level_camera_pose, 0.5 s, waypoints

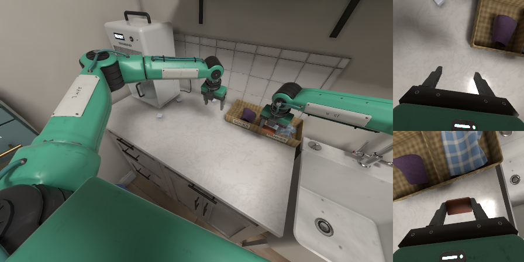R 346 453 449, 16 97 19, 75 1 -66, 59. L 92 412 584, 14 97 21, 84 0 -54, 80. Base. Head 22 46. Camera 575, 0 72 69, 100 0 0
R587613362516597519575501434059 L523603396514597521584500446080 B500500500 E500500

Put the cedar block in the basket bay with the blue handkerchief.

R617620385514596523584501445049 E499500
